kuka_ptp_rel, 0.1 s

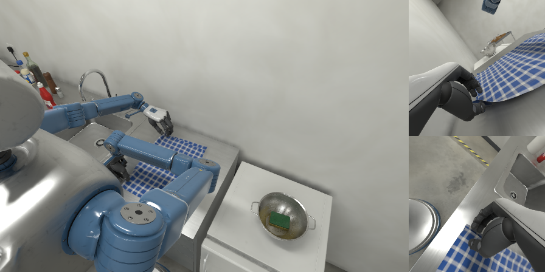R joints 54 2 -93 96 52 -77 6, 423 216 108, 0 -41 -91, 1 91 -41, 28, tips 21 42 176, 34 91 178, 9 91 177, -14 58 89, -31 56 83. L joints 54 28 -66 37 133 -74 -106, 809 210 104, -1 -43 -90, 0 90 -43, 27, tips 21 -42 177, 33 -90 178, 9 -91 178, -14 -58 88, -31 -56 80. Torso joints 636. Camera -10 -437 1149, 63 29 -72, 45 -89 3

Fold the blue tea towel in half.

R: GRIP(28.9)
L: GRIP(28.1)
L: SET_little({little_x -0.9, little_y 0.0, little_z 0.3})
